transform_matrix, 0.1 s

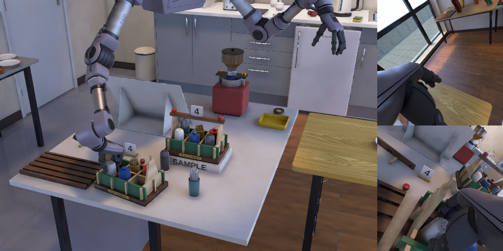R 204 -524 91, -1 0 -100, -18 98 0, 32, tips 15 22 124, 23 70 125, 5 69 125, -12 43 56, -28 40 51. L 573 328 477, -9 -16 -98, -98 16 7, 96, tips 15 12 123, 26 -105 124, 5 -106 125, -16 -106 122, -40 -102 103. Base. Camera 1451 -1248 966, -66 60 -44, 68 74 -1
right matrix: -0.983 -0.184 -0.014 0.204 -0.184 0.983 -0.002 -0.524 0.014 0.000 -1.000 0.091; gripper: 0.032; thumb: 0.015 0.022 0.124; index: 0.023 0.070 0.125; middle: 0.005 0.069 0.125; ring: -0.012 0.043 0.056; little: -0.028 0.040 0.051
left matrix: -0.149 -0.985 -0.091 0.573 -0.974 0.162 -0.157 0.328 0.169 0.066 -0.983 0.477; gripper: 0.096; thumb: 0.015 0.012 0.123; index: 0.026 -0.105 0.124; middle: 0.005 -0.106 0.125; ring: -0.016 -0.106 0.122; little: -0.040 -0.102 0.103
base: 0.000 0.000 0.000

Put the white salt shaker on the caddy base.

right matrix: -0.983 -0.184 -0.014 0.204 -0.184 0.983 -0.003 -0.524 0.014 0.000 -1.000 0.091; gripper: 0.035; thumb: 0.015 0.020 0.125; index: 0.023 0.071 0.125; middle: 0.005 0.071 0.126; ring: -0.012 0.042 0.056; little: -0.027 0.040 0.051
left matrix: -0.149 -0.985 -0.091 0.573 -0.974 0.162 -0.157 0.328 0.169 0.066 -0.983 0.478
